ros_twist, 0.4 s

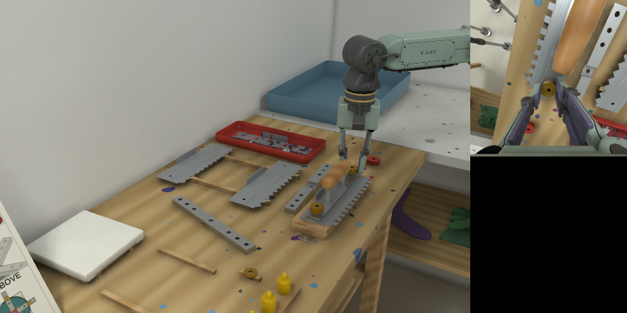R 590 11 881, 0 0 -100, 84 55 0, 25. Base. Camera 67 890 1366, 65 -63 -43, -70 -71 0

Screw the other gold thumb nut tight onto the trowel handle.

twist: {linear: {x: -0.002, y: -0.001, z: 0.000}, angular: {x: 0.00, y: 0.00, z: -2.09}}
gripper: {position: 0.000}
cmd_vel: {linear: {x: 0.000, y: 0.000}, angular: {z: 0.000}}
